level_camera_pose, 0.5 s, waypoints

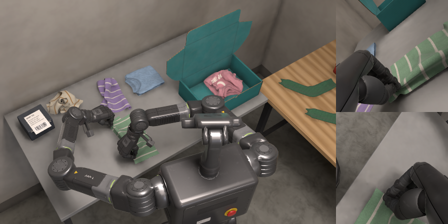R -101 1524 897, 24 96 15, -80 28 -53, 0, tips 14 43 123, 22 47 124, 3 48 125, -13 47 122, -28 49 109. L -215 1523 1067, 26 95 17, -78 31 -54, 0, tips 13 -47 122, 21 -45 124, 3 -50 127, -12 -47 122, -28 -49 109. Base. Camera 1560, 3 80 60, 100 -3 0
R475881474524596515420528447000t500500500i500500500m500500500r500500500l500500500 L446881517526595517422531446000t500500500i500500500m500500500r500500500l500500500 B500500500

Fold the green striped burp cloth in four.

R472883472523596515420528447000t508538475i496477486m502485492l500501500 L444883515526595518422531446000t509463474i497522486m503516491r500501500
